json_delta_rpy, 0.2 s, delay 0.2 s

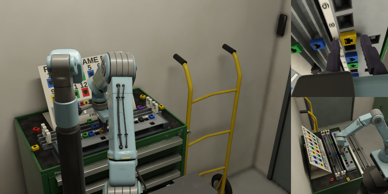R 528 -134 66, -1 0 -100, -100 0 1, 33. Base. Camera -705 373 886, 77 -45 -46, -50 -87 1

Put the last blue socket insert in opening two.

{"arm": {"position": {"x": 28.5, "y": 5.3, "z": 1.1}, "rotation": {"roll": -0.1, "pitch": -0.2, "yaw": 0.0}}}
